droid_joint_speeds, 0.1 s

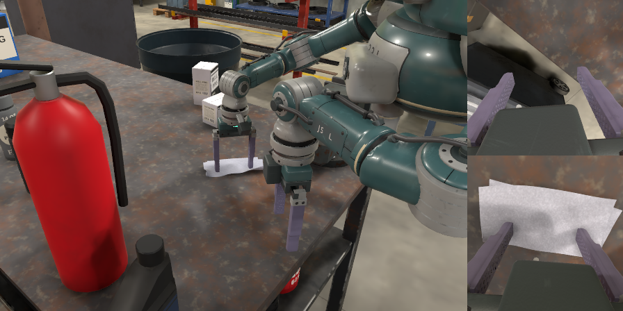R joints 45 42 -61 84 59 -83 122, 357 -234 895, 0 0 -100, -100 -6 0, 80. L joints 71 39 -78 110 76 -94 69, 317 134 1011, 0 0 -100, 0 -100 0, 80. Torso joints 667. Camera 467 591 1440, -11 -84 -53, -99 13 1

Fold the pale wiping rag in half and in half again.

[-0.03, 0.02, 0.03, 0.02, -0.01, 0.00, 0.15, 0.00, 0.00, 0.00, 0.00, 0.00, 0.00, 0.00, 0.00, 0.00, 0.000]
